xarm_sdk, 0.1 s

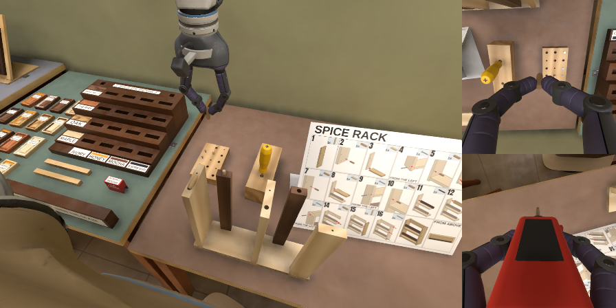R 329 -262 295, 0 0 -100, 0 100 0, 34, tips 0 -27 145, 0 24 146. L 385 277 341, 1 1 -100, -26 96 0, 3, tips 0 10 146, 0 -9 146. Base. Camera 87 41 618, 57 35 -74, 52 -86 0
right.set_servo_cartesian([329.3, -261.8, 294.6, -179.9, -0.1, -180.0])
right.set_gripper_position(232)
right.move_thumb(0.0, -26.7, 144.7)
right.move_index(0.0, 24.3, 145.6)
left.set_servo_cartesian([384.8, 277.0, 341.3, 179.8, 0.8, -164.7])
left.set_gripper_position(20)
left.move_thumb(0.0, 10.3, 145.6)
left.move_index(0.0, -9.2, 146.5)
base.move(0.0, 0.0, 0.0)

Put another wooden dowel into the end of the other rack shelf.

right.set_servo_cartesian([329.3, -262.1, 295.3, -180.0, 0.0, -180.0])
right.set_gripper_position(131)
right.move_thumb(0.0, 13.0, 124.6)
right.move_index(0.0, -27.7, 109.7)
left.set_servo_cartesian([356.3, 222.9, 349.9, 179.9, 0.2, -164.8])
left.set_gripper_position(0)
left.move_thumb(0.0, 3.9, 143.7)
left.move_index(0.0, 0.6, 142.5)
